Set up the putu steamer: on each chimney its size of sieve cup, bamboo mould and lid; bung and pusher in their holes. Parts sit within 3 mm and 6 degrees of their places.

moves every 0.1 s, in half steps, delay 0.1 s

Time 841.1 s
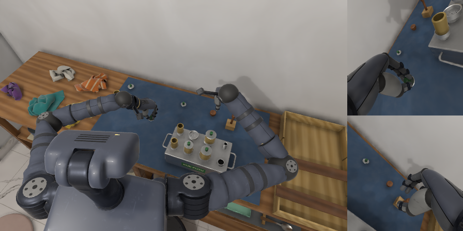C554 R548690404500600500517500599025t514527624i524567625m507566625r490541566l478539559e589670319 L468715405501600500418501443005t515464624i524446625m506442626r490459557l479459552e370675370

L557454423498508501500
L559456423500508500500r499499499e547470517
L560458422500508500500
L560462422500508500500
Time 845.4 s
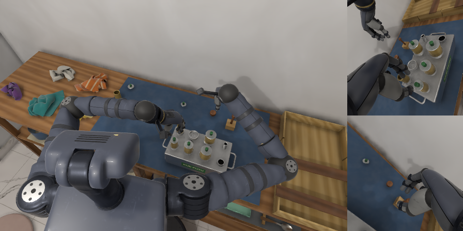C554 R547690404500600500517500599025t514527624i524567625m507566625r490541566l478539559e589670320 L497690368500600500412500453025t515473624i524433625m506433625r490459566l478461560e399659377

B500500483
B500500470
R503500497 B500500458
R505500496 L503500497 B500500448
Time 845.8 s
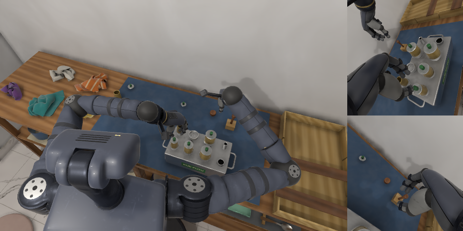C554 R553690400501600500522500598025t514527624i524567625m507566625r490541566l478539559e591670313 L501690366500600500410500457025t515473624i524433625m506433625r490459566l478461560e404659379

L503500497 B500500440
B500500433
R499500498 B500500428
B500500425
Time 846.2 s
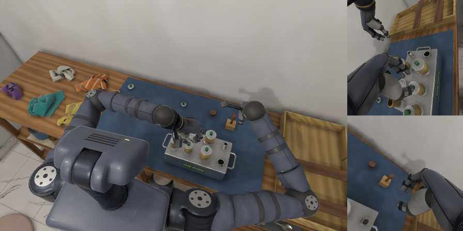C554 R574690380501600500539500592025t514527624i524567625m507566625r490541566l478539559e595670288 L517690356500600500404500474025t515473624i524433625m506433625r490459566l478461560e423659386

B500500424
B500500424
B500500427
B500500433
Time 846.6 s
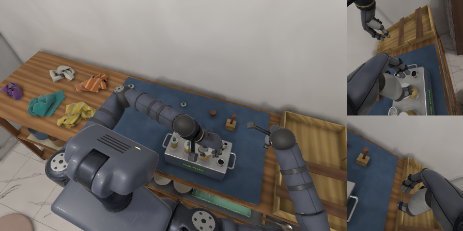C554 R595690349500600500559500581025t514527624i524567625m507566625r490541566l478539559e594670255 L533690339500600500400500497025t515473624i524433625m506433625r490459566l478461560e449659391

B500500441
B500500449
B500500459
R499498503 B500500471
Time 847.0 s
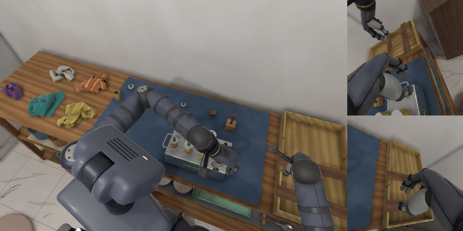C554 R606690322500600500573500568025t514527624i524567625m507566625r490541566l478539559e588670230 L544690324500600500401499515025t515473624i524433625m506433625r490459566l478461560e471659390

B500500483
R498500505 L498500505
R498500505
hold
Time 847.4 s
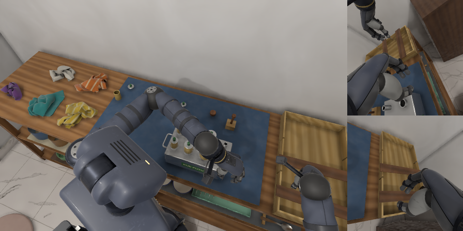C554 R608690313500600500577500564025t514527624i524567625m507566625r490541566l478539559e585670222 L546690318500600500402500521025t515473624i524433625m506433625r490459566l478461560e477659389

hold
hold
L492494507t500502500i500498500m500498500
L482488520500498500500t500510500i500490500m500490500
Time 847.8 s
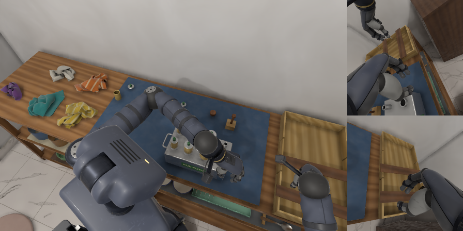C554 R608690314500600500577500564025t514527624i524567625m507566625r490541566l478539559e585670223 L546690319500600500402500521025t515473624i524433625m506433625r490459566l478461560e477659389

L467490536500494500500t500514500i500486500m500486500
L451496552500492500500
L439502566500490500500
L432506575500486500500
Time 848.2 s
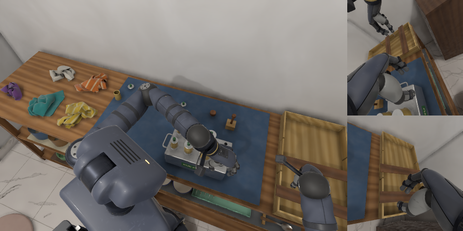C554 R608690314500600500577500564025t514527624i524567625m507566625r490541566l478539559e585670223 L539688326500600500402500517050t515485624i524421625m506421626r490459566l478461560e469659395

L429508578500486500500
L429508578501486502500
L429510578501484502500e395508533
L429512578500482500500e388508525
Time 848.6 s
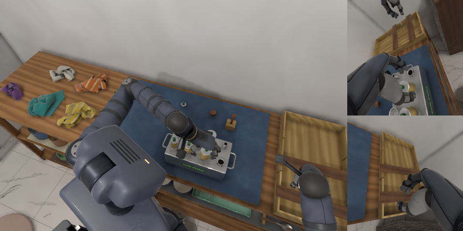C554 R608690314500600500577500564025t514527624i524567625m507566625r490541566l478539559e585670223 L524690343500600500400500507053t515488624i524419625m506419626r490459566l478461560e449662405

L429512578500480500500e383510518
L429512578501480502500e387506506
Re500498500 L429514578499480503500
L431514577500480500500
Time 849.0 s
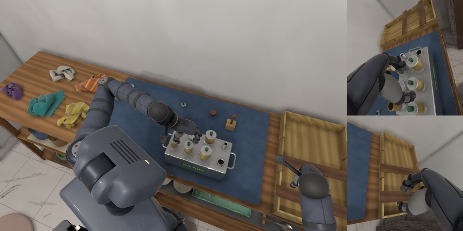C554 R608690314500600500577500564025t514527624i524567625m507566625r490541566l478539559e585670222 L508693360500600500400500492054t515488624i524419625m506419626r490459566l478461560e423664409

L430516575501478502500
L431512577501478502500
L429516578500478500500
L429516578500476500500
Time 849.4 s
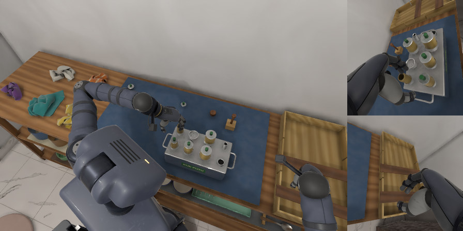C554 R608690314500600500577500564025t514527624i524567625m507566625r490541566l478539559e585670223 L493696377500600500403500476054t515488624i524419625m506419626r490459566l478461560e397666404

L431516577501476502500
L431518577501476502500
L431518577500476500500
L430518575500478500500
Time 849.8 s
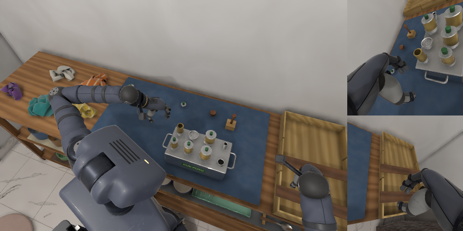C554 R608690314500600500577500564025t514527624i524567625m507566625r490541566l478539559e585670223 L477700394500600500409500459054t515488624i524419625m506419626r490459566l478461560e376664394

L428518576500478500500
L429520578500476500500
L431520577502476499500
L431522577503478501500
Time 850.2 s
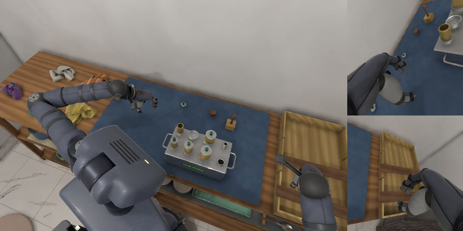C554 R608690314500600500577500564025t514527624i524567625m507566625r490541566l478539559e585670223 L462704411500600499417500444054t515488624i524419625m506419626r490459566l478461560e363660382

L431522577501478502500
L430522575500478500500e481494477
L430524575500478500500e487500483
L431524577500478500500
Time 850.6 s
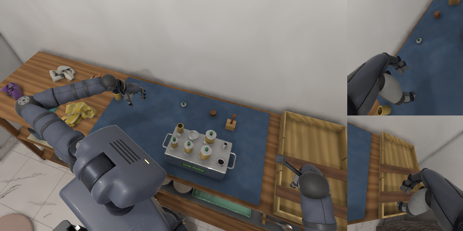C554 R608690314500600500577500564025t514527624i524567625m507566625r490541566l478539559e585670223 L446709428500600500428500431054t515488624i524419625m506419626r490459566l478461560e357657375

L432526575500480500500
L432526575503480501500
L432528575503482501500
L432530575500484500500
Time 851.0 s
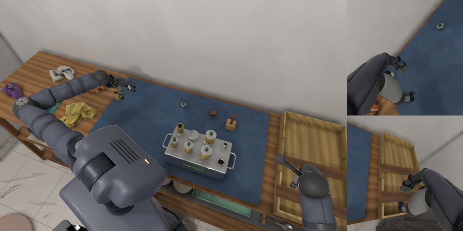C554 R608690314500600500577500564025t514527624i524567625m507566625r490541566l478539559e585670223 L431714445500600500440500420054t515488624i524419625m506419626r490459566l478461560e356657374

L434534574500484500500
L435538571503484501500
L439540566503486501500
L447542558500488500500
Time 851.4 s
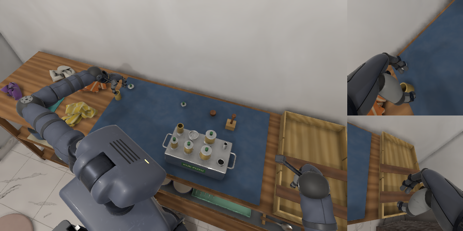C554 R608690314500600500577500564025t514527624i524567625m507566625r490541566l478539559e585670223 L416722461500600500450500413054t515488624i524419625m506419626r490459566l478461560e358658377

L460540543500492500500
L474538529503494501500
L486530514
L495520504
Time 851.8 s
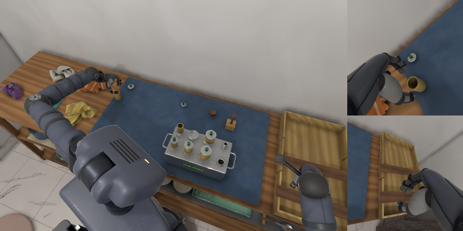C554 R608690314500600500577500564025t514527624i524567625m507566625r490541566l478539559e585670223 L407731471500600500456500410054t515488624i524419625m506419626r490459566l478461560e362661381

L500508500
hold
L500500500
hold
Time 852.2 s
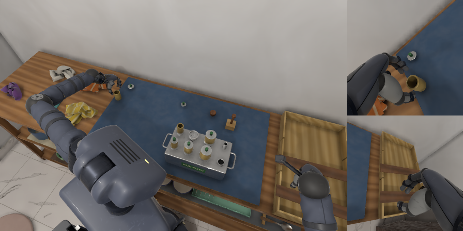C554 R608690314500600500577500564025t514527624i524567625m507566625r490541566l478539559e585670223 L407733472500600500456500410054t515488624i524419625m506419626r490459566l478461560e362661382

L500502500
L502508499
L502518499t500499500
L502528499t500494500i500503500m500503499r500500499l501500499
L502534499t500496500m500504500r500501500l501500500
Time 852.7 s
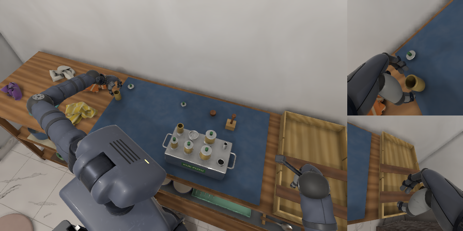C554 R608690314500600500577500564025t514527624i524567625m507566625r490541566l478539559e585670223 L407736472500600500456500410053t515487624i524419625m506419626r490459566l478461560e363662382

L502528499t500495500i500505500m500505500
L502516499t500496500i500505500m500505500
L500508500t500496500i500505500m500505500
L500504500t500496500i500505500m500505500
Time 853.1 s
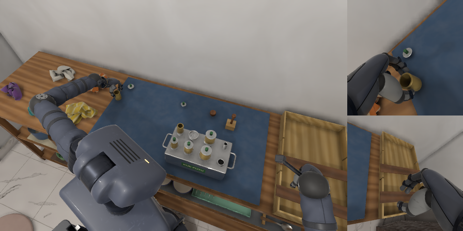C554 R608690314500600500577500564025t514527624i524567625m507566625r490541566l478539559e585670223 L407741472500600500456500410041t515481624i524425625m506425625r490460566l479461560e364663384

L500504500t500496500i500505500m500505500r500499500
Lt500496500i500505500m500505500
L500502500t500501500i500505500m501500500
Lt500496499i500501499m500501499r500500499
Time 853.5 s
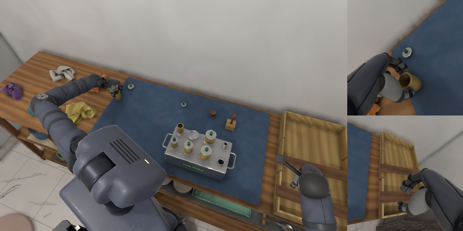C554 R608690314500600500577500564025t514527624i524567625m507566625r490541566l478539559e585670223 L407742472500600500456500410035t515480625i524430626m506430626r490460566l479461560e364663384

Lt501490498i499503499m500504498r500500497l500500498
Lt501484497i499505499m499507498l500500497
Li499506499r500500497
Li499507498m500507498r500500497l501500497
Lr500500497
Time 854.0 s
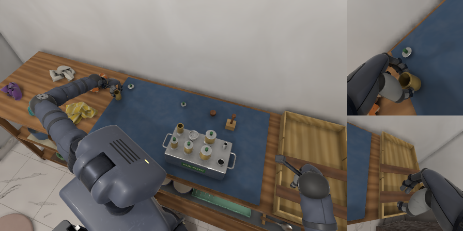C554 R608690314500600500577500564025t514527624i524567625m507566625r490541566l478539559e585670223 L407742472500600500456500410033t515478624i524430625m506430625r490460563l479461557e364663384

L502500499t501486497r500500497l501499498
Li499507499r500500497l500500498
hold
L500500500r500499497l500500498
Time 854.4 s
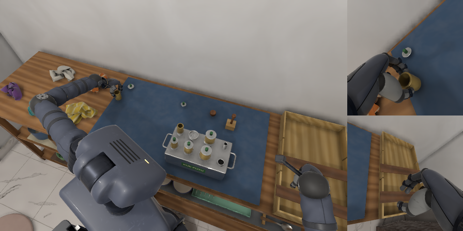C554 R608690314500600500577500564025t514527624i524567625m507566625r490541566l478539559e585670223 L407742472500600500456500410033t515478624i524430625m506430625r490460560l479460554e364663384

hold
L500492500
L502480499r500499499l500499499
L512466491
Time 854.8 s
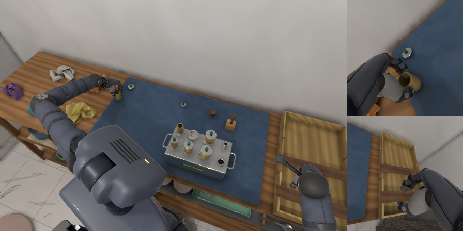C554 R608690314500600500577500564025t514527624i524567625m507566625r490541566l478539559e585670223 L407741472500600500456500410033t515478624i524430625m506430625r490459557l479460552e364663384

L531458475500504500500
L551454460500508500500r499499499l500499499
L566452448499510498500
L573452443499510498500
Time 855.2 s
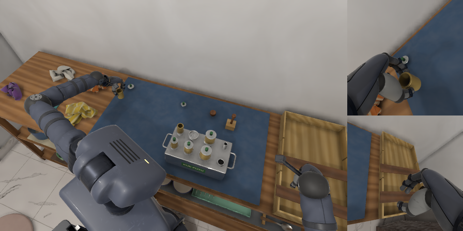C554 R608690314500600500577500564025t514527624i524567625m507566625r490541566l478539559e585670223 L416732465500600501453501412033t515478624i524430625m506430625r490458556l478459551e362661381

L576454440498512501500
L576456440498514501500
L576456442500514500500
L576458442500516500500
